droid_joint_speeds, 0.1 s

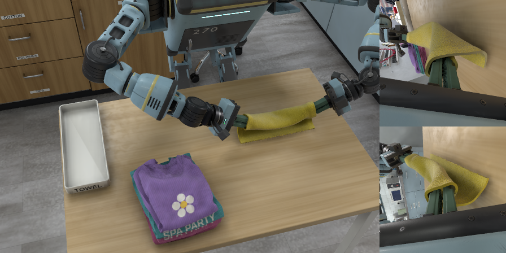R joints 125 39 -111 101 155 -27 173, 518 -14 853, 0 89 -46, 31 -44 -84, 4. L joints 141 56 -133 98 -5 47 148, 516 197 853, 0 -89 -46, 30 44 -84, 5. Torso joints 317. Base. Camera 1327 -414 1828, -64 16 -75, 24 97 1

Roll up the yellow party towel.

[-0.10, 0.04, -0.04, 0.12, -0.06, 0.13, -0.06, 1.00, -0.11, 0.08, -0.01, 0.14, -0.04, -0.13, -0.10, 1.00, 0.000, 0.000, 0.000, 0.00]
